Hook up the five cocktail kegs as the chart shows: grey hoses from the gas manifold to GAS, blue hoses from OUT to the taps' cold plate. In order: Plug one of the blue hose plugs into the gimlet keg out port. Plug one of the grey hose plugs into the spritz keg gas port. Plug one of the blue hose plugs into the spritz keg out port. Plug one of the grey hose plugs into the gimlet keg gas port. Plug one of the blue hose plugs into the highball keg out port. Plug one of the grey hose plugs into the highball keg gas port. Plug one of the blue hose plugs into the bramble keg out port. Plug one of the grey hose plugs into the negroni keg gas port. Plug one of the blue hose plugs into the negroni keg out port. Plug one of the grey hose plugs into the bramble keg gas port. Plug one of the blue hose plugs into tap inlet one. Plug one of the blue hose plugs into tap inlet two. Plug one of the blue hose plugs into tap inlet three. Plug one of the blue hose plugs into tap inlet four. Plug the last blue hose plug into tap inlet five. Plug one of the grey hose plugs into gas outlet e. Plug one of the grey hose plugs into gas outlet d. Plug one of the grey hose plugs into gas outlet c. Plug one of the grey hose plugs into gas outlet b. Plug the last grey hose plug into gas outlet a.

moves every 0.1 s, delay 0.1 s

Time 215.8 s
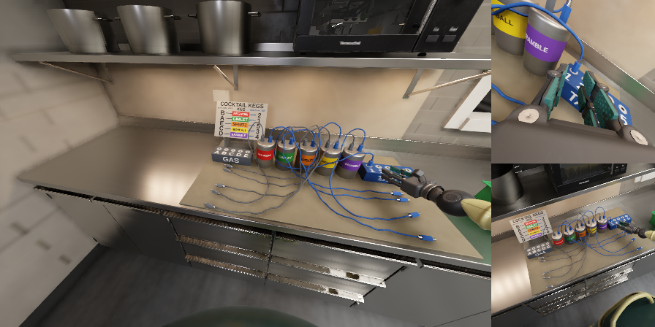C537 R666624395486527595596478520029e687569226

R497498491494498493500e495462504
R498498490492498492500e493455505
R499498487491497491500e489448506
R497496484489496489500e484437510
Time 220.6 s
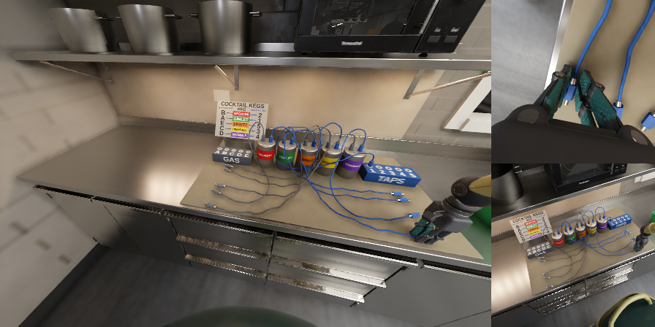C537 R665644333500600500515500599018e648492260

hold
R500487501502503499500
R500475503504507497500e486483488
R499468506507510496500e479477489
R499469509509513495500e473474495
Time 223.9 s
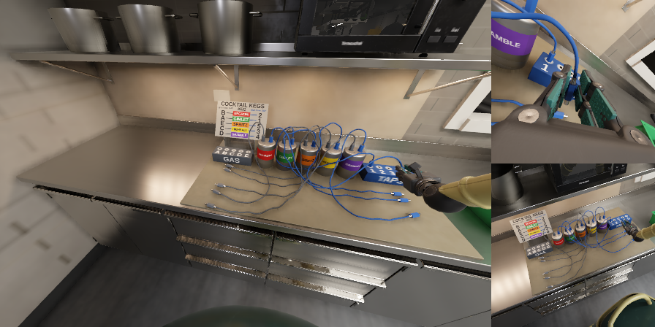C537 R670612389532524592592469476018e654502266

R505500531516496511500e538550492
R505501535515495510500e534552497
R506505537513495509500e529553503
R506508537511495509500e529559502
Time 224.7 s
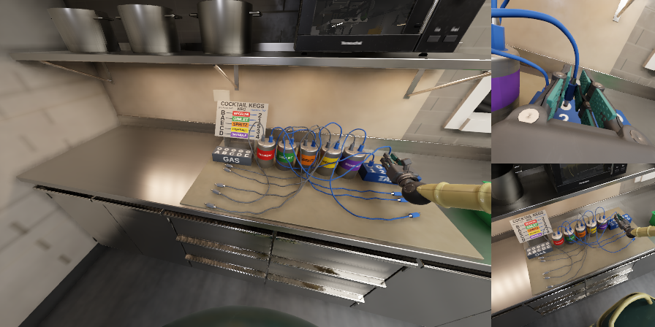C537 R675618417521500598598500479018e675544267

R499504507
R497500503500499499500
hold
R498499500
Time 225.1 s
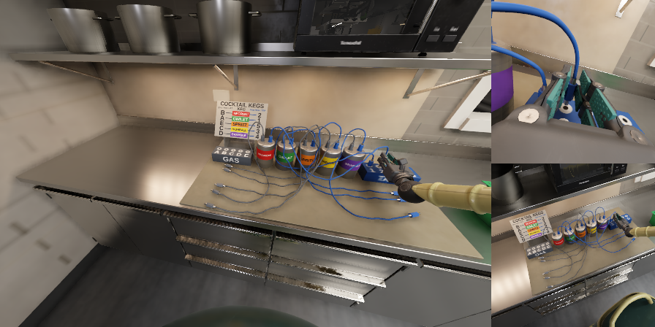C537 R676619420520499598598500480018e676546268

hold
hold
R501501500
R503503501
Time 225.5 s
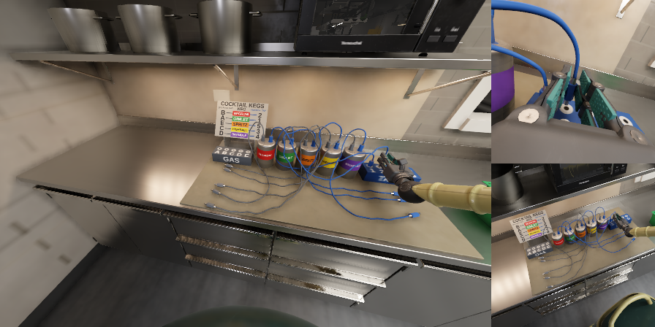C537 R676619420519499598598500481018e676546268

R502504501
R501505500
R499505499
R499505499
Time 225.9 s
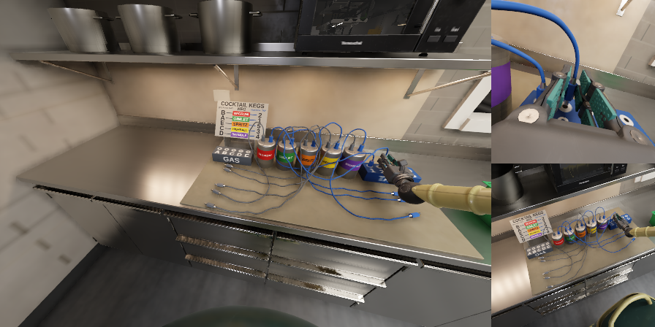C537 R677621420519499598598500481018e676548269

R498506500
R499507500
R500511501
R500513501
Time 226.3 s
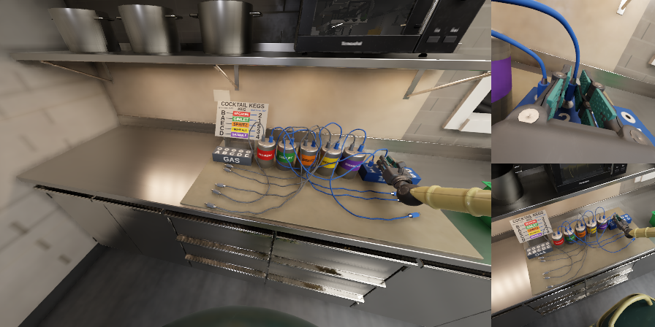C537 R677623420520499598598500480018e677549271

R500514501
R500517500
R500517500498500501500
hold
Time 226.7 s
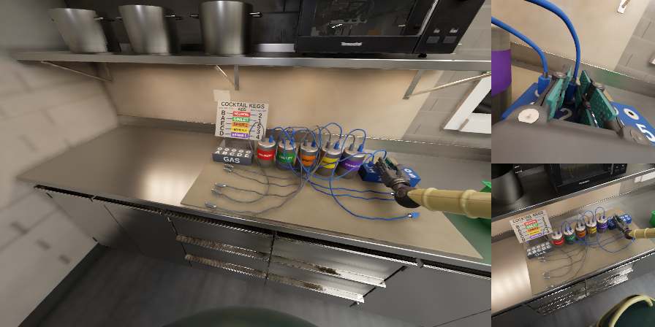C537 R677626420520497598598499480018e677551273

hold
R500507501
R500501501
R500499501
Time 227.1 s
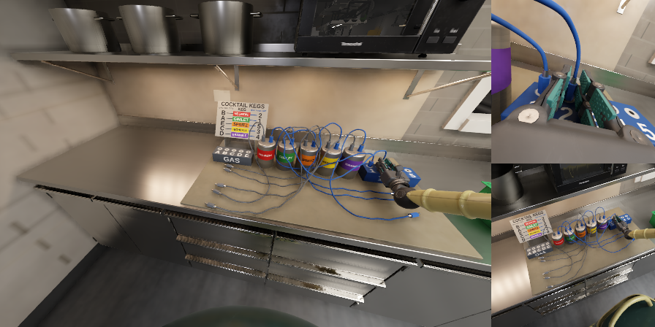C537 R677626420520498598598499480018e677551272

R500498500
hold
R500498500
R500498499
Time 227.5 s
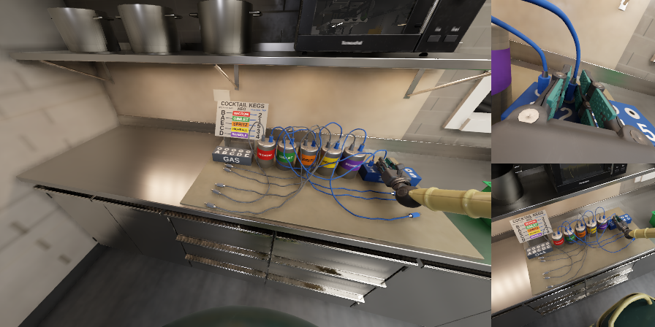C537 R677626420519500598598500481018e676550271

hold
R500498499500500500511
hold
hold
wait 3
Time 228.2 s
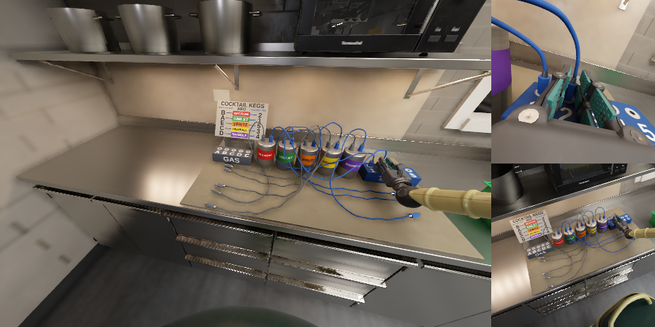C537 R677626420519499598598500481026e677550270

R499499498
R495499489
R493499476499500499500
R493497465497501497500
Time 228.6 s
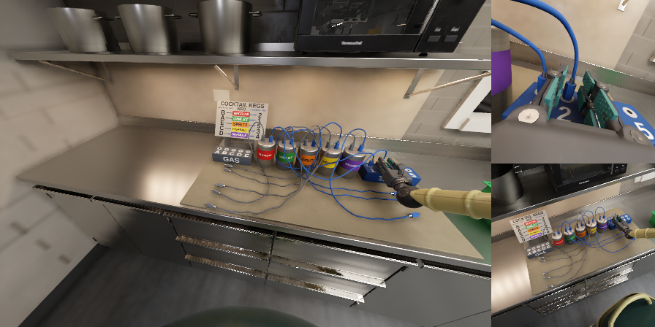C537 R676626416519500598598500481029e678550265

R492494462495501495500
R491494465492500493500
R493494472490500491500
R495493478488500490500
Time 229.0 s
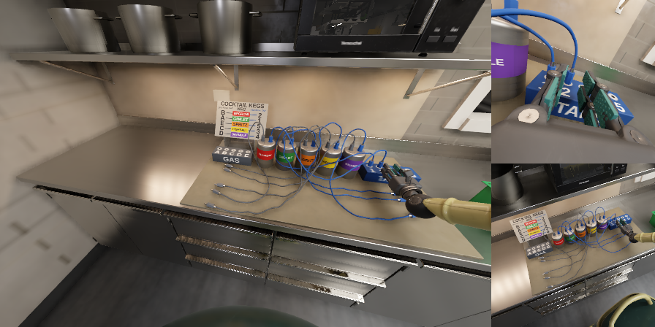C537 R673624401521507598598490480029e681546250

R497494481486500489500
R498494483485499489500
R499494485484498488500
R500494488484498488500
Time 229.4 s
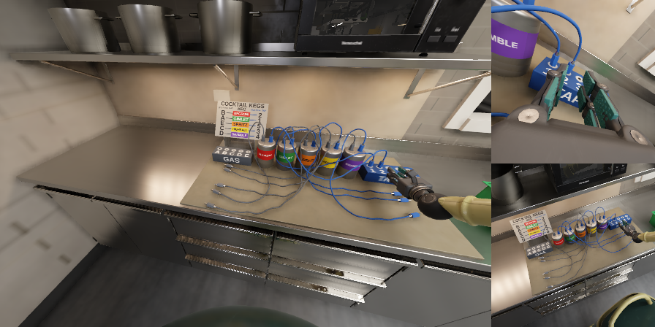C537 R673622393522523595595471485029e674526250

R501495490483497489500
R500496491483496490500
R500496491483495491500e462452522
R500497493483494491507
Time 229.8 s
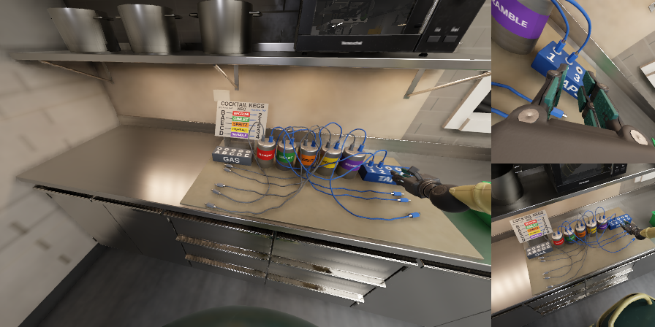C537 R673620388522541589589455499029e660505257

R500497494483493491500
R500499493483492492500
R501499494484491493500
R502499494484491494500
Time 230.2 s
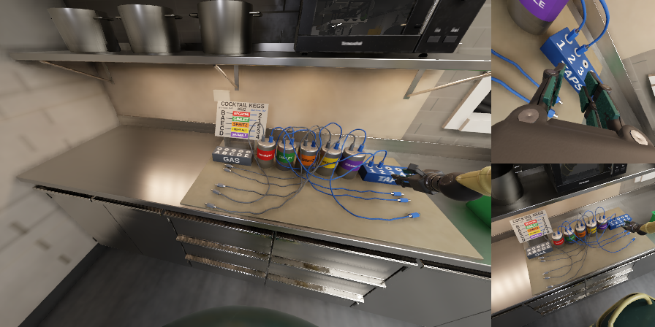C537 R674619386519559579582446521036e649494262

R502500494484490494500
R501500495484489494500
R501501495485489495500
R501502496485489496500
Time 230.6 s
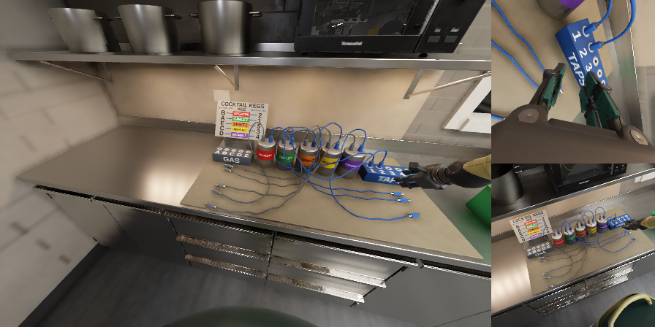C537 R675619383514574566572447545036e645491264

R501503496485488496500
R501503496486487496500
R501503496486487496500
R502503495486487497500e509510502
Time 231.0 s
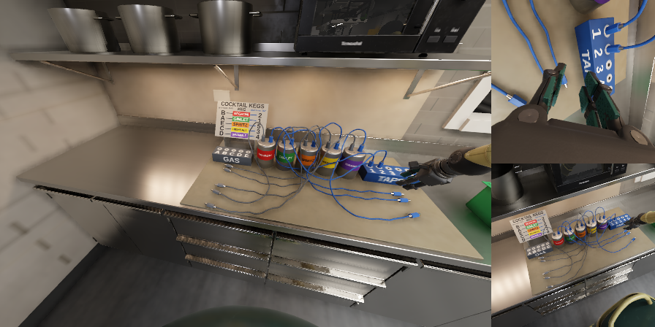C537 R675621381508586551558455568036e646493265

R502504497487487497500e511513502
R503505497487486497500e509513506
R501506498487486498500
R501507497487486498500
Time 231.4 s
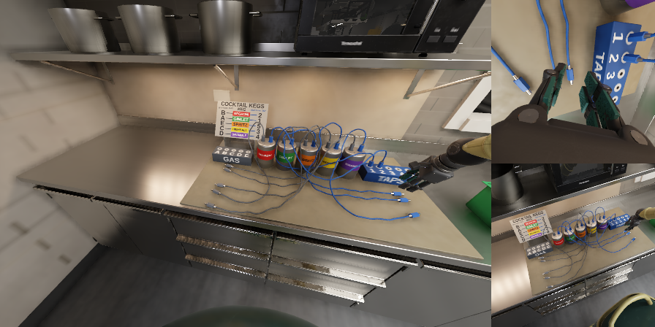C537 R676623380503594534540468586036e650498267

R501509496487486498500
R501510497487486499500
R501512498487487499500
R501513499489488499500
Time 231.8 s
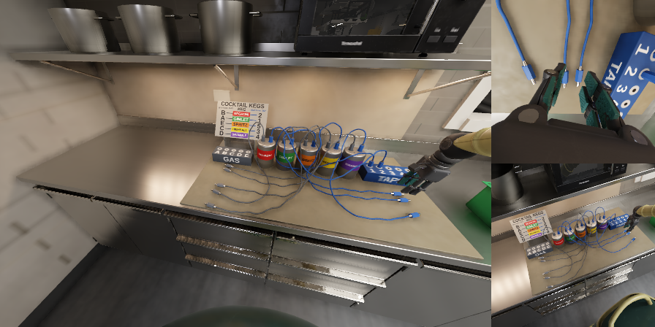C537 R677627379500599515521485597036e651504275

R500513499491489500500e503514516
R501513498492492500500e504514513
R500514498495494500500
R500513499497496500500
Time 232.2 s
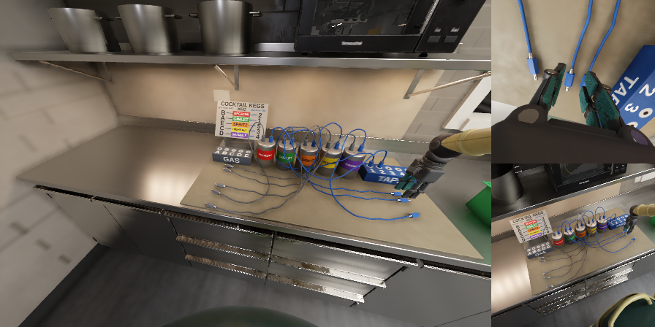C537 R678633378500600502506498600036e652509281

R499507500
hold
R499499500500500500500
hold
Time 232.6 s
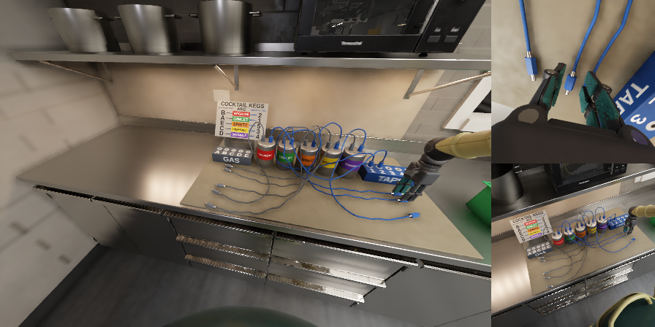C537 R678636378500600500504500600036e652510282

R499500500500500500493
R499506500
R499512499
R499515499
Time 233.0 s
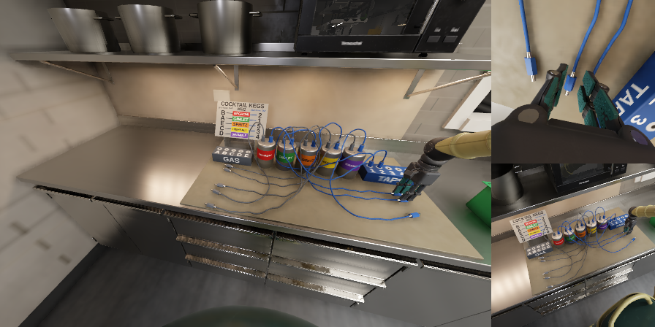C537 R678638378499600500504500600029e652512283

R500514499
R500511499
R499506499
R498502500
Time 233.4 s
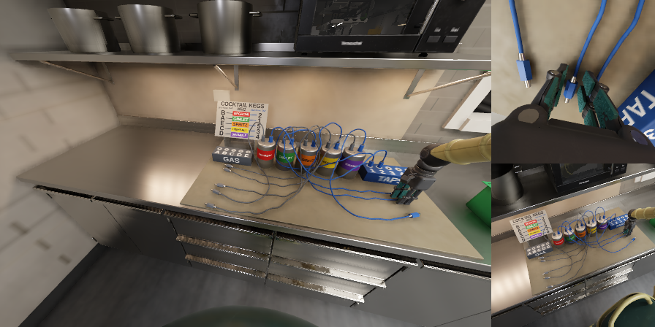C537 R678644378499600500504500600029e653514285

hold
hold
R500500500500500500471
hold
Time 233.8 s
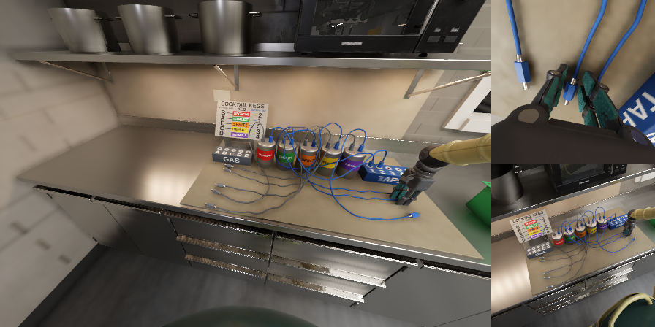C537 R678644378499600500504500600029e653514285

hold
hold
hold
hold
R499487500502503499500
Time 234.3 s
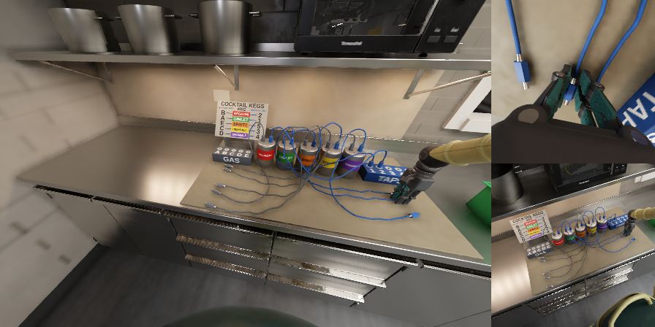C537 R678644378499600500504500600018e653514285

R499475500505507498500e495482486
R499468501508511497500e492476482
R499469501510513496500e488474484
R500473504511515496500e486473486
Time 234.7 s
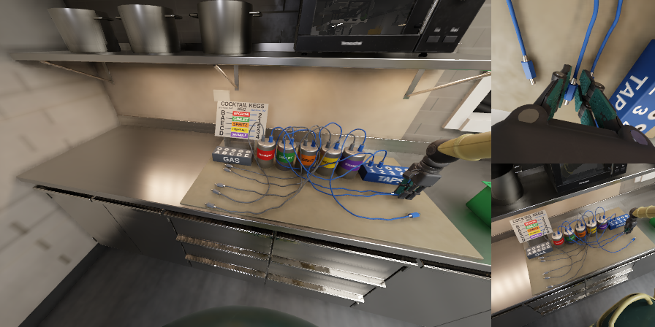C537 R678632378504599511518489598018e649504279

R500478504511515497500
R501482503512515497500
R501485501512515497500
R500486502513515498500
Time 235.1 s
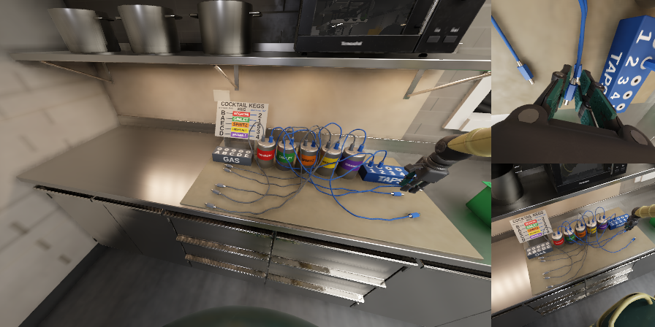C537 R678625380512596526538471588018e642494275

R500488503513514498500
R501490504514514498500
R501492504514514499500
R500492503514513499500
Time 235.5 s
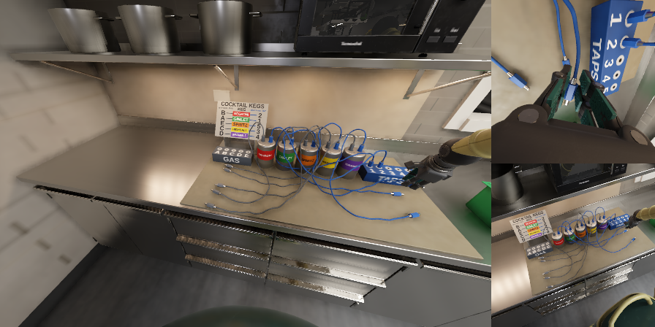C537 R679620381521588542555454570018e632487277

R500493504514513499500
R500493504515513500500
R500494504515512501500
R501495503516511501500
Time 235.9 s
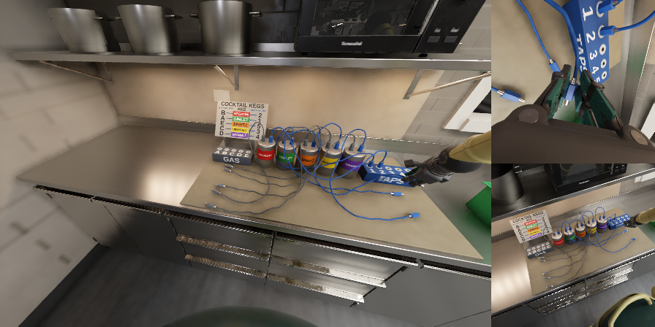C537 R679617383530578555566441547018e622482283

R502495503516511501500
R501495503517510502500e488500511
R500495504517510502500e494502508
R500495504517509503500e504504503
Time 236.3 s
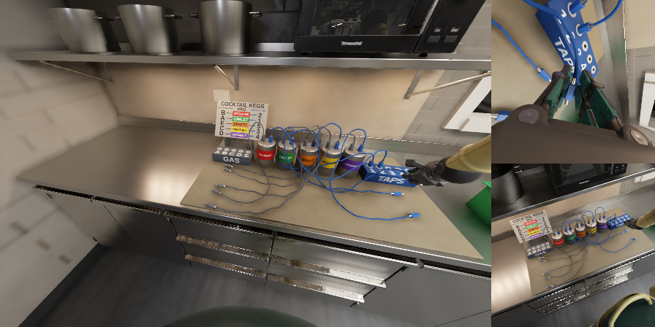C537 R680615384537563568573435521018e618482287

R501495504517508504500e512506498
R502496504518506505500e521509492
R502496504518505505500e528512487
R501495505518504506500e534514482
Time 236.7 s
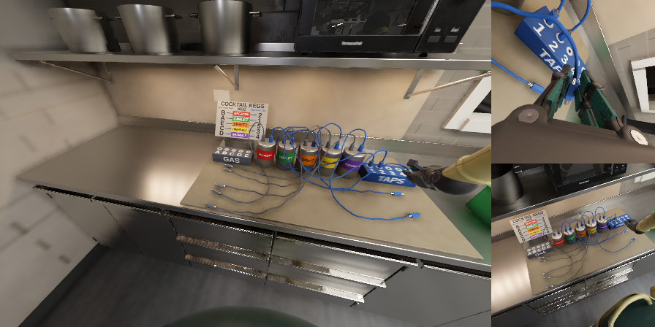C537 R681613386541548578579438497018e625485284

R500495506519503507500e539518479
R500496506518502508500e544522475
R501496507518500509500e547527471
R502496508517499510500e547531470
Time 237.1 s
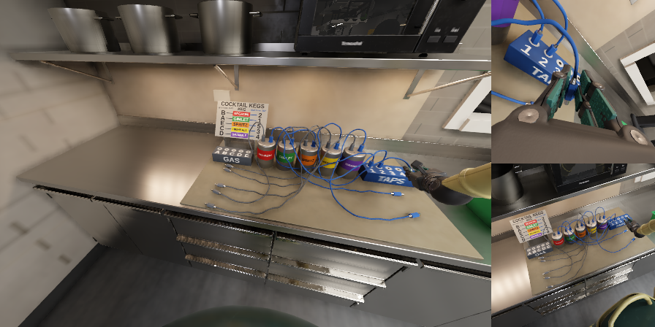C537 R681612389539531587585452479018e642494275

R502497510517497511500e547536469
R502497513516496512500
R503499515516495512500
R504499519515495512500
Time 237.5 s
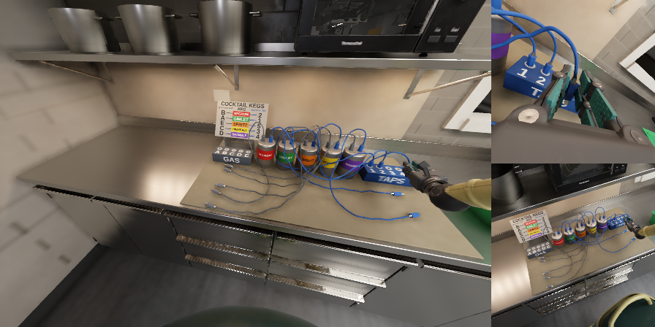C537 R682611394531516594593473474018e661510263

R505501524514494513500e534550487
R505505531513494512500e531555494
R506508536511495510500e531565495
R507511533507496507500e526563497
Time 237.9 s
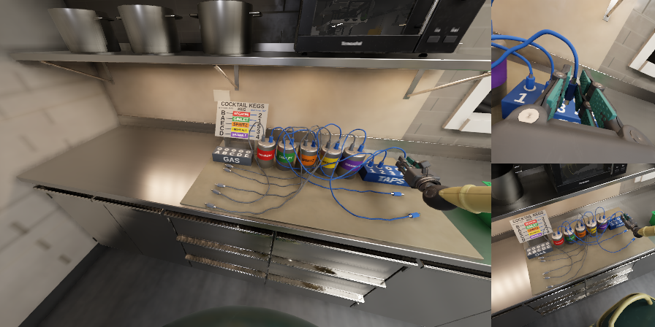C537 R685614407523502597597495478018e675534260

R507512526504497505500e517550501
R505510519502498502500e510535503
R501507513e504520506
R498503507
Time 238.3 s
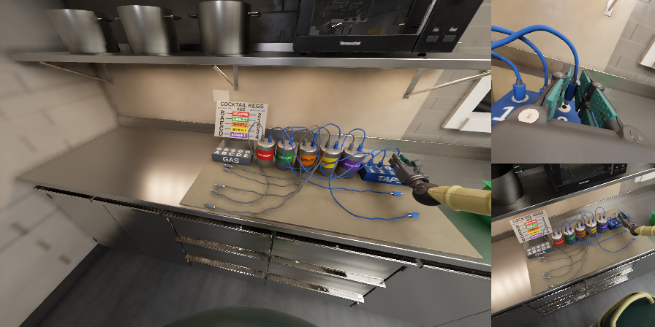C537 R686619417520500598598500480018e677549262

R494500504
hold
R496498501500500500500
R498499500
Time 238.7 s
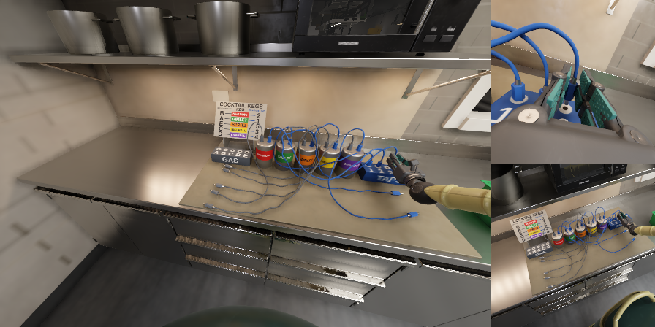C537 R685619418520500598598500480018e676549263

hold
hold
hold
hold
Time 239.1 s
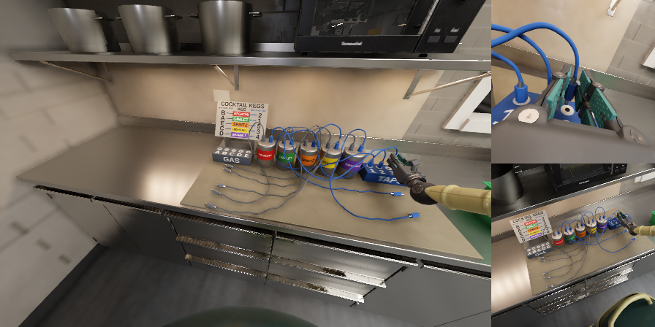C537 R687619418520500598598500480018e679549263

R504504500
R504505500e503510497
R502505500e505515494
R499504501e504513497
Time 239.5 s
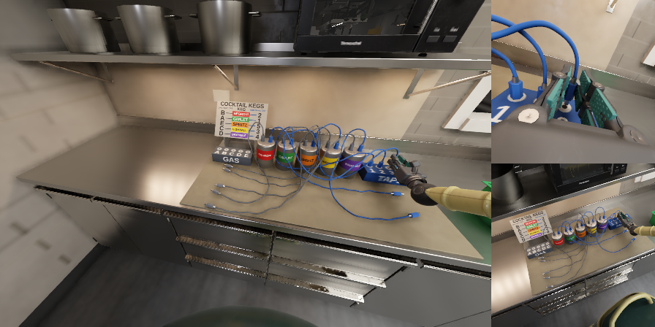C537 R688621418520500598598500480018e680553262

R498504501
R498505500
R499506499
R500507499
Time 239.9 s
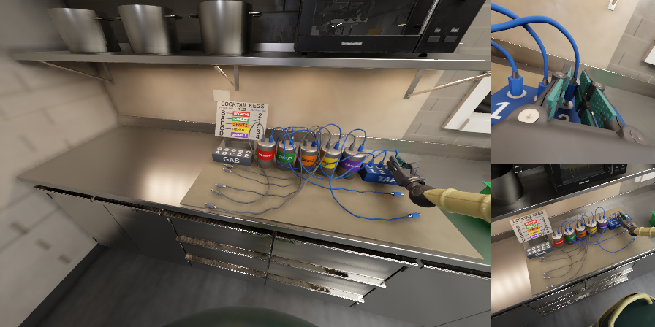C537 R688623418520499598598500480018e681555262

R500511499
R500515500
R500516501
R500516500
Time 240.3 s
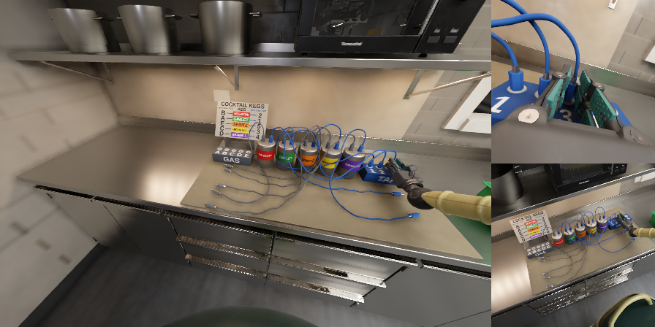C537 R688626418520498598598500480018e681557265

R500516500
hold
hold
R500506500
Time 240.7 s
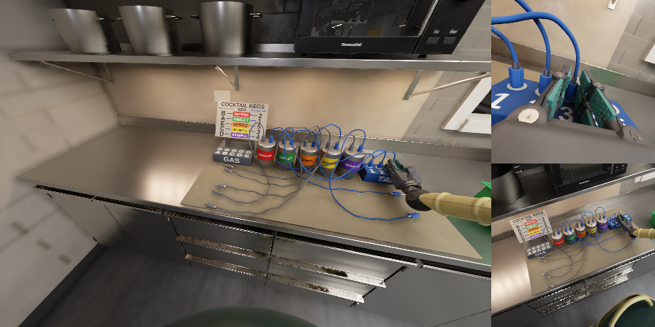C537 R688627418520497598598500480018e681557266

R500501501
R500499501
R500497501
hold
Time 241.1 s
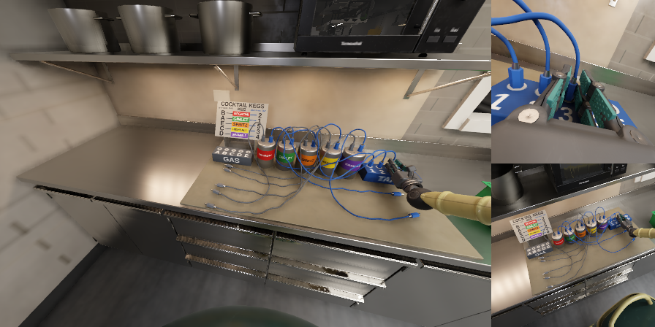C537 R688626418520500598598500480018e680556264

R500497499
hold
hold
R500497499500500500511
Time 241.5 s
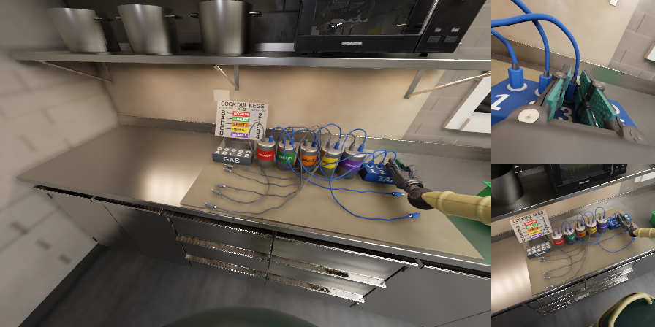C537 R688626418519500598598500481018e680556263

hold
hold
hold
R496500495500500499500
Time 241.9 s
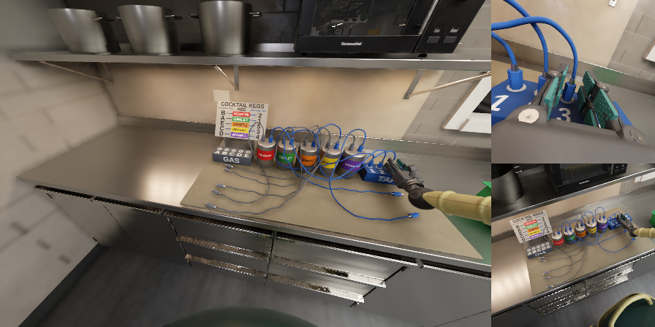C537 R688626418519500598598501481029e680556263

R494499483
R493497470499501498500
R492494462498502495500
R491494460496502491500e512520446
